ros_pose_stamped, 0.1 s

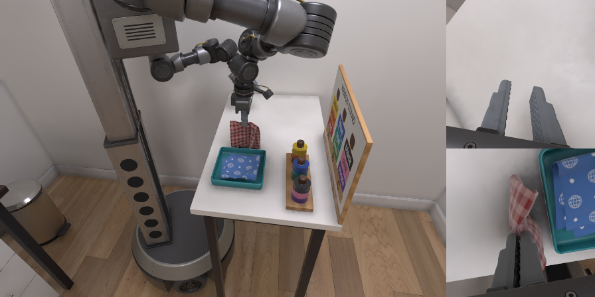R 328 -97 901, 1 4 -100, -38 -92 -4, 3. L 439 147 895, 51 -30 -80, -86 -20 -47, 23. Base. Camera 122 -893 1451, 11 77 -63, 98 -19 -6
right_pose: {position: {x: 0.3278, y: -0.0974, z: 0.9014}, orientation: {x: -0.981, y: 0.195, z: -0.003, w: 0.022}}
right_gripper: {position: 0.0025}
left_pose: {position: {x: 0.4387, y: 0.1471, z: 0.8948}, orientation: {x: -0.710, y: 0.630, z: -0.308, w: 0.060}}
left_gripper: {position: 0.0228}
base: {forward: 0.0000, left: 0.0000, turn_left: 0.000}

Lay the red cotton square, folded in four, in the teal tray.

right_pose: {position: {x: 0.3218, y: -0.1109, z: 0.8942}, orientation: {x: -0.980, y: 0.195, z: -0.003, w: 0.031}}
right_gripper: {position: 0.0000}
left_pose: {position: {x: 0.4388, y: 0.1472, z: 0.8948}, orientation: {x: -0.710, y: 0.630, z: -0.308, w: 0.060}}
